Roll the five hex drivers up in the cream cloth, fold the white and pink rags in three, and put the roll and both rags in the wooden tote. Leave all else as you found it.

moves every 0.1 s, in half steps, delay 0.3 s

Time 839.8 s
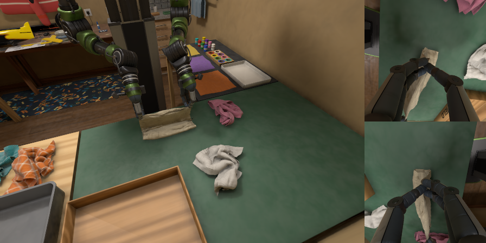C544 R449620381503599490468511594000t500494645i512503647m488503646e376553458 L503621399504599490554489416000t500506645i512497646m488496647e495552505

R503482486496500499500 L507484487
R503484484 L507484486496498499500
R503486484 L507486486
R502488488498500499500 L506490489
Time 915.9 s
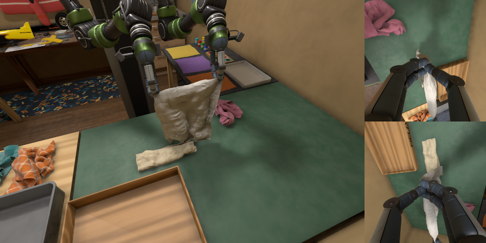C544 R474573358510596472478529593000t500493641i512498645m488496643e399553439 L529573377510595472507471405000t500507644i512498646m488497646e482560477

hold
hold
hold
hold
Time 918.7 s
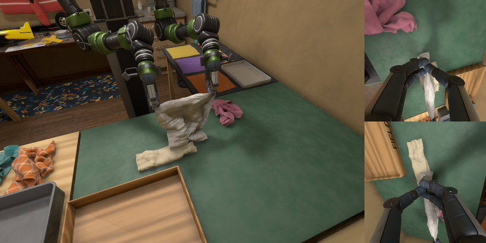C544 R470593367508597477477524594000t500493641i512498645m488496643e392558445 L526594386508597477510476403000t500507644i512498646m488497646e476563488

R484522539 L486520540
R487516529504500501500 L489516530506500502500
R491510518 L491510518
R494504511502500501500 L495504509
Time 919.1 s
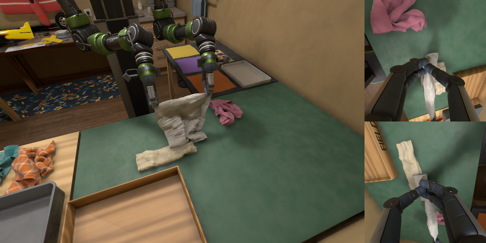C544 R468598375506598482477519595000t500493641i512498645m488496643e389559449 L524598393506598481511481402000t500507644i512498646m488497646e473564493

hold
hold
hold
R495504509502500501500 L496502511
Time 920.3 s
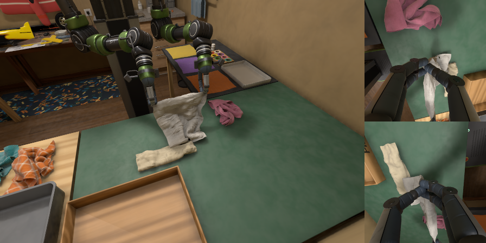C544 R464604385504599487477513596000t500493641i512497645m488496643e384561453 L520604404504599487511487401000t500507644i512498646m488497646e469564499

R482532551511500504500t500517491 L481532553509500503500
R483532549509500503500 L483532549509500503500
R483532549509500503500 L483532549509500503500
R483534547509500503500i500488492m500488493 L483532547509500503500
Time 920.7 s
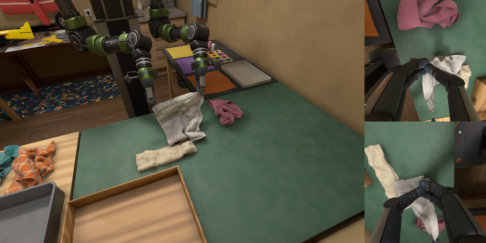C544 R461609394502600493476507597000t500493641i512496644m488496643e380562456 L517610412503600493511493401000t500507644i512498646m488497646e465564505

R483532547510500501500 L481534546509500503500
R481534546509500503500 L481534546509500503500
R481532546508500503500t500515493i500489493m500489494 L481532546509500503500
R486528540508500503500t500508496i500494496m500494497 L485526541
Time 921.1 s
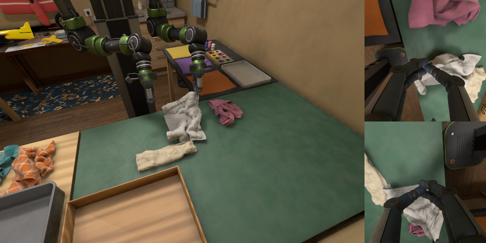C544 R459615402500600498476502597000t500494641i512496644m488496643e377563458 L515615421501600499511498401000t500507644i512498646m488497646e462564509

R489522532t500502499i500499498m500499499 L489520532506500502500
Rt500496501i500503500m500504501
Rt500494502i500505501m500505502 L497506509
R497500503
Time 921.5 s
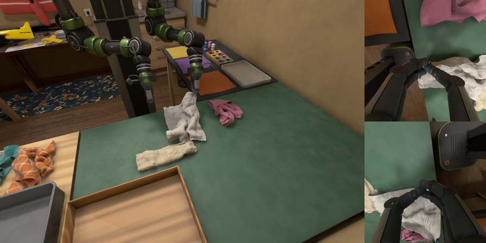C544 R456620409499600503476497597000t500493642i512497644m488497644e374564460 L512621428499600504511504401000t500507644i512498646m488497646e459563513

hold
Rt500508497i500494497m500494497 L497498501
Rt500500502i500502502m500503501
R502502505t500491502i500517502m500518501 L499502504
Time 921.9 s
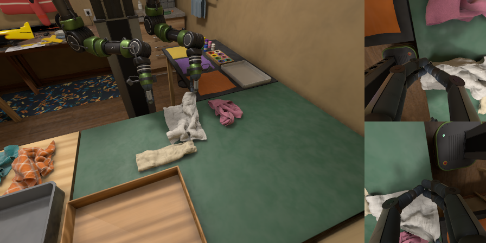C544 R455622411498600504476495597000t500488643i512502645m488501645e373564461 L511622430498600505511505401000t500507644i512498646m488497646e458563514

R509506510t500488502i500517501m500516501 L501508504500498500500
R519510517500498500500t500491501i500515501m500515501 L504518508498496499500
R527516525500496500500i500508500 L507526511498494499500
R533520533500494500500 L510534514499494497500
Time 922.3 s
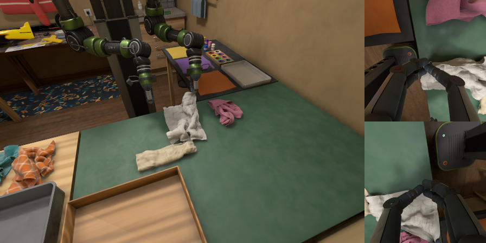C544 R455622412498600504476495597000t500488645i512505646m488505646e373564461 L511622430498600505511505401000t500507644i512498646m488497646e458563514

R536524536501494498500m500502500 L509538516499494497500
R537524534501494498500 L509538516499494497500
R534524531501494498500 L508538513498494499500
R527526525 L507536511
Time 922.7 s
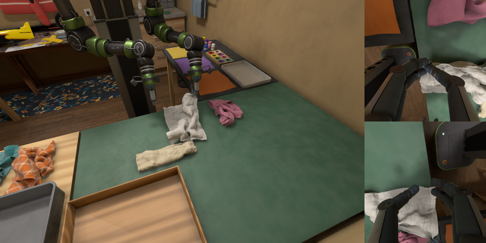C544 R459625415498600505475495597023t500479645i512519647m488519647e375564460 L512626432498600504514505401000t500507644i512498646m488497646e457563514

R520526520500496500500 L506532508498496499500
R516526514500496500500 L506530508498496499500
R512528513 L506530508500494500500
R512528513501496498500 L504530506
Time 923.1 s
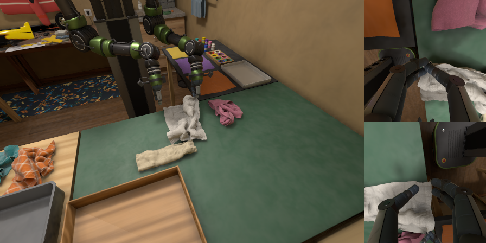C544 R465629420498600505472495596024t500479646i512520646m488520647e379563460 L514633434499600504517504402000t500507644i512498646m488497646e457563514

R512528513 L504530506501496498500
R511524512 L505528504501496498500
R509520510500498500500 L502522505
R506514508 L501514503500496500500
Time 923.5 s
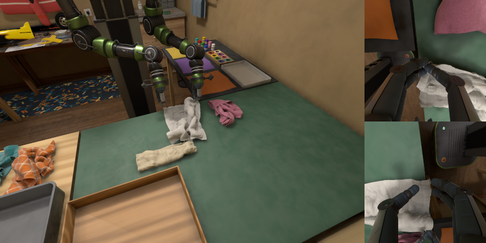C544 R468634422498600505470495595024t500479646i512520646m488520647e382562460 L515638435498600503520504402000t500507644i512498646m488497646e457563513

L499508502
hold
hold
hold
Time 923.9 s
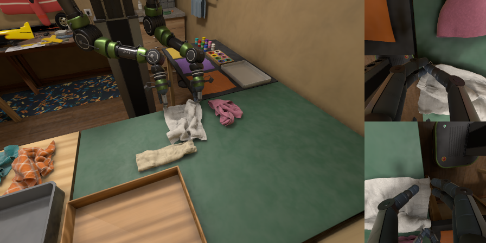C544 R470637424498600505468495595024t500479646i512520646m488520647e384562460 L516642435499600504521504402000t500507644i512498646m488497646e457563513

R499504502
R499508502502500501500
R501514504506500502500
R502518507508500503500
R502520507
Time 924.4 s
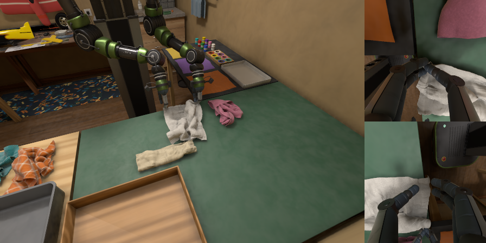C544 R470638424498600505468495595024t500479646i512520646m488520647e384562460 L516643435499600504522504403000t500507644i512498646m488497646e457563512

R502520507506500500500
R500516506
R499512504
R499510502500500500500
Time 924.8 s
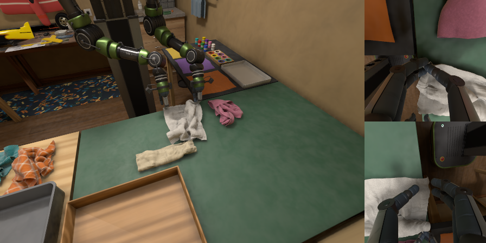C544 R471641425497600508468491594024t500479646i512520646m488520647e386561459 L516643435499600504522504403000t500507644i512498646m488497646e457563512

R497510501
R497508501
R498506499
R494504498
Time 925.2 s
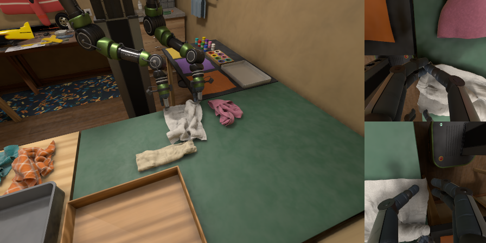C544 R471643425497599510468490594024t500479646i512520646m488520647e387561459 L516643435499600504522504403000t500507644i512498646m488497646e457563512

R491504495
R486504491
R479504486
R476504483t500497501
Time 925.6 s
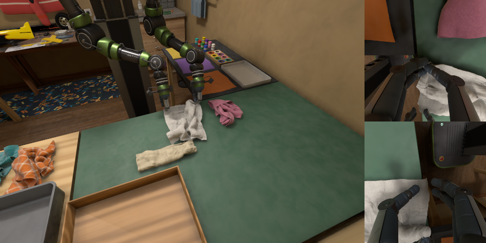C544 R471644425497600510468490594023t500480645i512520646m488520647e388561458 L516643435499600504522504403000t500507644i512498646m488497646e457563512

R475502481
R475502481t500496501
R475504481
R477504481t500496502
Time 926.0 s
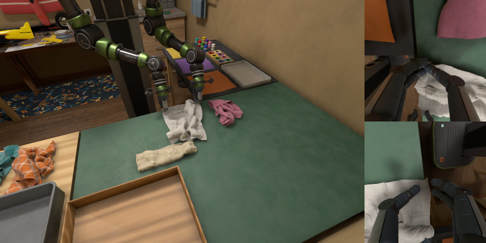C544 R469644423497599510468490594022t500481645i512520646m488520647e386561458 L516643435499600504522504403000t500507644i512498646m488497646e457563512

R477504481t500496502
R477504481t500495502
R475504481
R478504484498500499500
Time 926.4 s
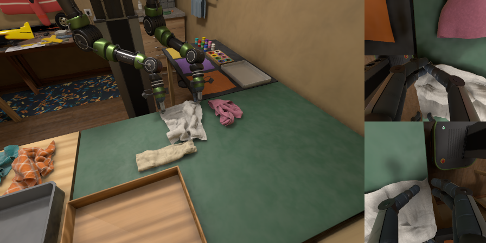C544 R466644419497600510468490594022t500480645i512520646m488520647e384562458 L516643435499600504522504403000t500507644i512498646m488497646e457563512

R481506489496500499500t500495501
R485506495492500499500t500495501
R490506499490500499500
R491506501488500498500t500495502
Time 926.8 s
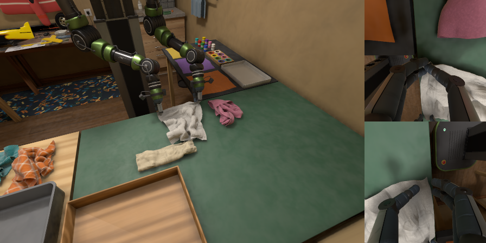C544 R463644416498600509468491594023t500480645i512520646m488520647e382562458 L516643435499600504522504403000t500507644i512498646m488497646e457563512

hold
R494506500494500498500
Rt500495501
hold
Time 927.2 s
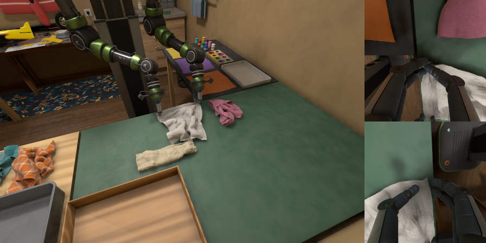C544 R462644416499600503468497595024t500479646i512520646m488520647e380563459 L516643435499600504522504403000t500507644i512498646m488497646e457563512

R496504501
R496504501
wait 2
R496504501497502501500
R496504501496502501500
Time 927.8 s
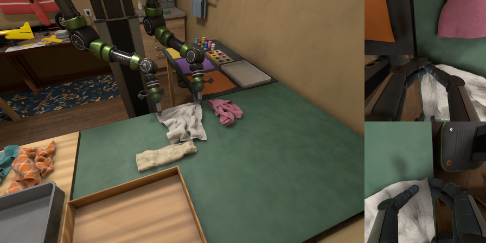C544 R462645416500600501468499595024t500478645i512520646m488520647e379563460 L516643435499600504522504403000t500507644i512498646m488497646e457563512

R496504501494500498500t500496501
R496504499494500498500
R496502499494500498500
Rt500497501
hold
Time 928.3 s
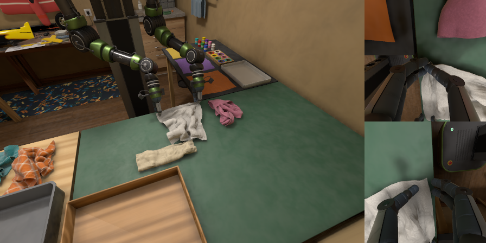C544 R462645416500600499468501595025t500478646i512520646m488520647e378563460 L516643435499600504522504403000t500507644i512498646m488497646e457563512

Rt500500501m500499500
hold
Rt500501500
L499498502
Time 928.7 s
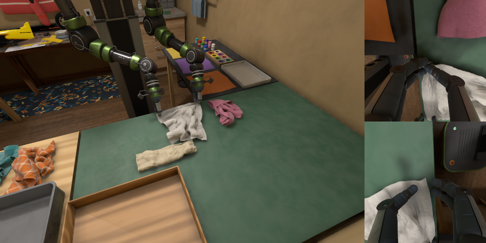C544 R462645415501600497468504595027t500477647i512520646m488520647e378563460 L516643435499600504522504403000t500507644i512498646m488497646e457563512

R495504502t500506499i500496500m500496500
Rt500507499i500495500m500495500
Rt500507499m500495500
Rt500506500i500495500m500495500
Rt500505500i500495500m500495500
Rt500505500i500495500m500495500
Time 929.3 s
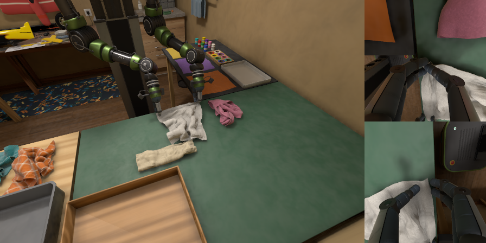C544 R462645416501600497468504595018t500482646i512517647m488518647e378563460 L516643435499600504522504403000t500507644i512498646m488497646e457563512

Rt500506500i500495500m500495500
Rt500506500i500495500m500495500
Rt500506500i500495500m500495500
Rt500506500i500495500m500494500
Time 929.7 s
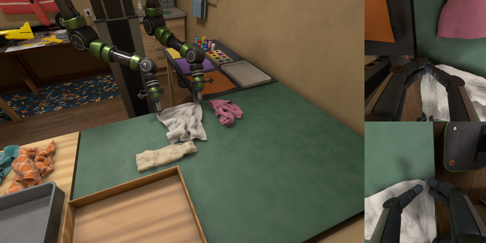C544 R462645415502600497468504595008t500487646i512512647m488513647e378563460 L516643435499600504522504403000t500507644i512498646m488497646e457563512

Rt500501500i500495500m500494500
Ri500494499m500494499
Ri500494499m500493499
Rt500503499i500499500m500497499
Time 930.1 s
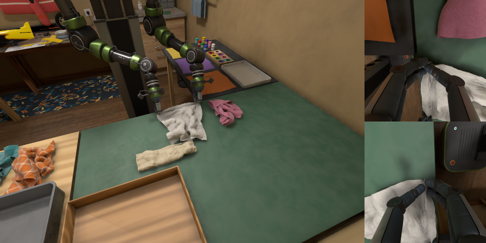C544 R462644415502600496468504595000t500492647i512507647m488509647e378563460 L516643435499600504522504403000t500507644i512498646m488497646e457563512

Rt500507498i500497499m500495498
Rt500510496i500494497m500493497
Rt500511495m500492496
hold
hold
Rt500510496
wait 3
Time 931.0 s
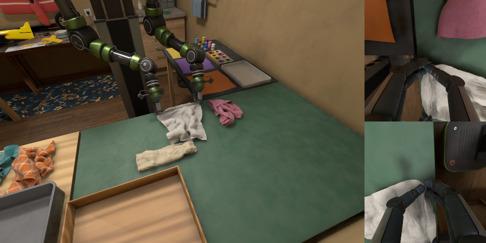C544 R462645415502600497468504595000t500492646i512504647m488506647e378563460 L516643435499600504522504403000t500507644i512498646m488497646e457563512

hold
hold
hold
Rt500516492i500489494m500487494
Rt500524486i500482490m500481490
Rt500528483i500479488m500478488
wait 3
R494498504502500501500 L497496503
R492492506506500502500 L494494504
R490484509509500503500 L494490506
R487478512511500504500 L491488507502500501500
R488476515511500504500 L490488511
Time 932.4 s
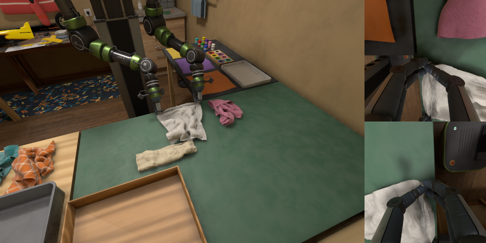C544 R462645416501600497468503595000t500494645i512503646m488505646e378563460 L516643435499600504522504403000t500507644i512498646m488497646e457563513

R485480518511500504500 L489490513504500501500
R487486519509500503500 L488492517504500501500
R486492521 L486496521506500502500
R486496522506500502500 L486498522506500502500
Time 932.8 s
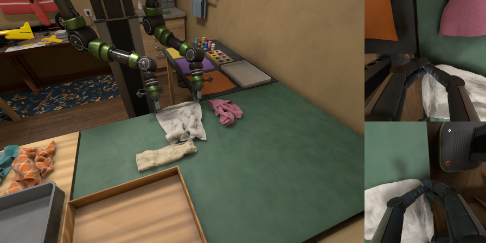C544 R460642417499600502468497595000t500494645i512503646m488506646e376563461 L515641436498600504522505403000t500507644i512498646m488497646e456563514

R485496524 L486496522
R485496524506500502500 L486496522504500501500
R485498524506500502500 L485498524506500502500
R485498524506500502500 L485498524
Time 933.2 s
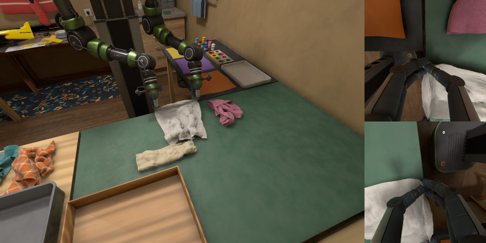C544 R459640420498600507468493595000t500494645i512503646m488506646e375564461 L513641439497600507522507403000t500507644i512498646m488497646e455563515

R485498524506500502500 L488498523506500500500
R485498524 L488496523
R486498522504500501500 L486498522506500502500
R486498521504500501500 L486498521
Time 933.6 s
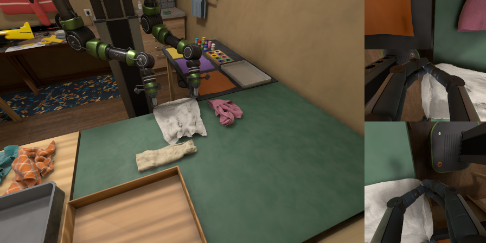C544 R456640424497599510468490594000t500494645i512503646m488506646e372564462 L511640443496599510522510403000t500507644i512498646m488497646e453562517

R490498516504500501500 L490498516504500501500
R494498511
hold
hold
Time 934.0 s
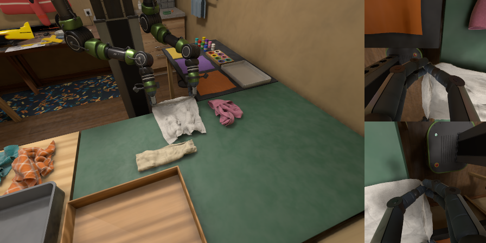C544 R454640428496599512468487594000t500494645i512503646m488506646e370564463 L509640447496599512522513403000t500507644i512498646m488497646e451561519

R497500501
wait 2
R498494499 L498494499
R498486495498500499500 L499486496498500499500
R499478491496500499500 L499478491496500499500
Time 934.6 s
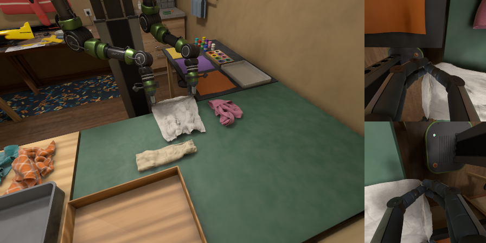C544 R454640429496599513468486594000t500494645i512503646m488506646e370564463 L508640448496599513522514403000t500507644i512498646m488497646e451561520

R498470487494500498500 L500470487494500498500
R500468481 L500466483
R502466475 L504464476
R507466469 L506466470
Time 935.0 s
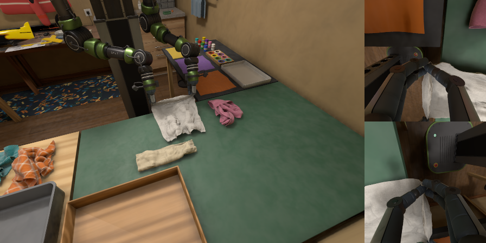C544 R454637428496599512468487594000t500494645i512503646m488506646e369564463 L508638447496599512522513403000t500507644i512498646m488497646e451561520

R509466463 L511466464502500501500
R513468458502500501500 L513470458
R515472452504500501500 L515472452504500501500
R517478447506500502500 L517478447506500502500
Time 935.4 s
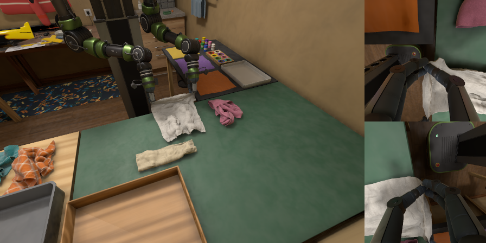C544 R454632424497599511468489594000t500494645i512503646m488506646e369564463 L509632442497599511522511403000t500507644i512498646m488497646e452562519

R516484442508500503500 L518482443508500503500
R519490441509500503500 L519490441509500503500
R519498441509500503500 L519498441509500503500
R519506441509500503500 L519506441509500503500
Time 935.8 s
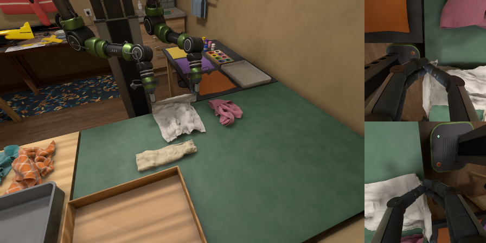C544 R457628416496599513468486594000t500494645i512503646m488506646e374564461 L512628434496599513521514403000t500507644i512498646m488497646e458563514

R518514443509500503500 L518514443511500504500
R518522445509500503500 L518520445511500504500
R514526448509500503500 L517526447509500503500
R513532452509502503500 L515532452509500503500
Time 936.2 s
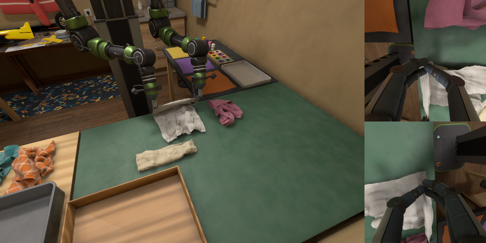C544 R460628406494598519468480593000t500494645i512503646m488506646e382562455 L515628425494598519521520404000t500507644i512498646m488497646e466564504

R513534458508500503500 L513536458508500503500
R511534464508500503500 L511534464506500500500
R508532471506500502500 L508532471506500500500
R505528479 L507528479
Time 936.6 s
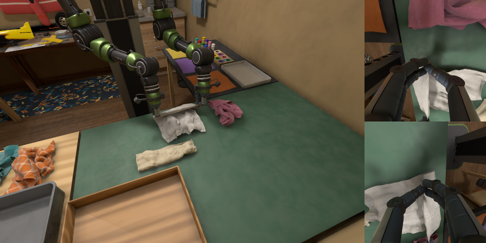C544 R463633397492597525469474592000t500494645i512503646m488506646e390559448 L518633416491596525520526406000t500507644i512498645m488497646e473564493

R503526484502500501500 L505524485
R501524490 L501522490502500501500
R501520490 L501520490
R498518493502500501500 L501518492
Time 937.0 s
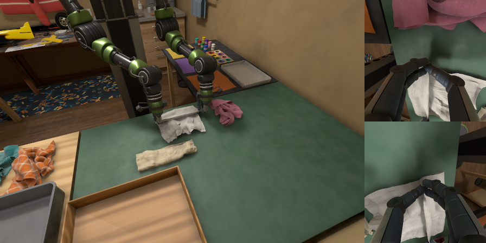C544 R465638393490595528470470591000t500494645i512503646m488506646e397555441 L520639411491595528520530407000t500507644i512498645m488497646e477562485

R500512494 L500514494
R499508496
hold
hold
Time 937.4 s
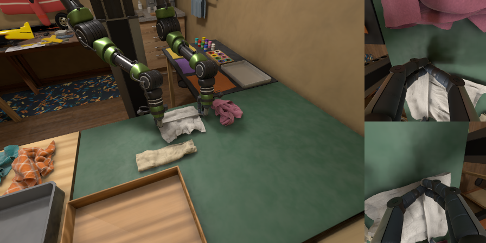C544 R465642391490595529470469590000t500494645i512503646m488506646e400553439 L521642409490595529520531407000t500507644i512498645m488497646e479562482

hold
hold
Rt500522487i500484491m500481490 Lt500478487i500516491m500518490
Rt500509494i500496496m500493495 Lt500491495i500503497m500505496
Rt500492499i500510500m500508499 Lt500507500i500489500m500490499
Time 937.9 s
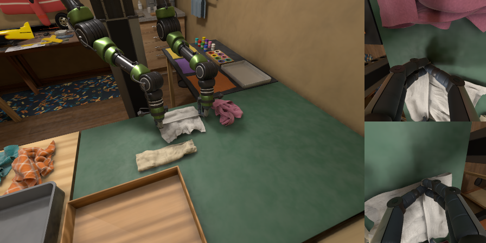C544 R466643390490595529470469590000t500494645i512503646m488506646e401552438 L521643409490595529520530407000t500507644i512498645m488497646e480561481

Rt500486501i500515501m500513500 Lt500512501i500484501m500485500
Rt500485502i500516501m500514501 L499498502t500514502i500484502m500484501
Rt500491502i500510501m500509501 Lt500509501i500490501m500489501
Rt500497501i500504501m500503501 Lt500503501i500497501m500496501
hold
Ri500499500 Li500501500m500501500
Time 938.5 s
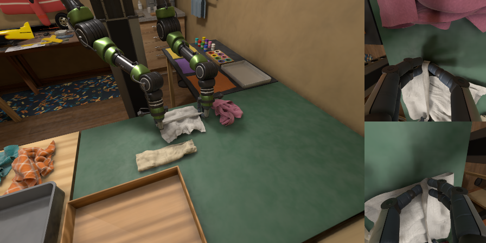C544 R466643390490595529470469590015t500483645i512515646m488516646e401552438 L521643409490595529520530407015t500517645i512484646m488485646e480561481

R497496501
L497496501
hold
L497496501
R497496501
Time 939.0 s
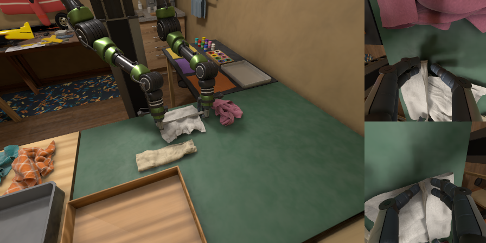C544 R466643390490595529470469590022t500480646i512519647m488519647e401552438 L521643409490595529520530407021t500520646i512482647m488481647e480561481

R497494501 L497494501
R497492501499500497500 L498492499
R497488501 L498486499498500499500
R497482501496500499500 L498482499496500499500
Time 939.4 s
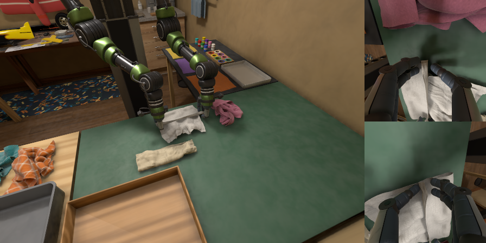C544 R466642390490595529470469590022t500480646i512519647m488519647e401552438 L521643409490595529520530407021t500520646i512482647m488481647e479561481

R498480499494500498500 L498480499494500498500
R498482499 L500480500
R498486499496500499500
hold
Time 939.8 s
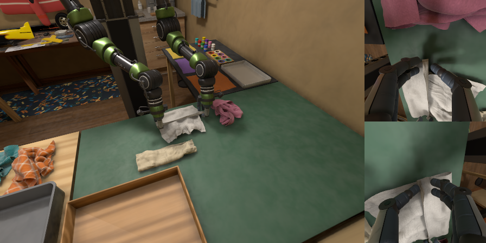C544 R466640390491596528469470590022t500480646i512519647m488519647e399553439 L521641409491596528520529407021t500520646i512482647m488481647e479562482

L497496501
hold
hold
hold
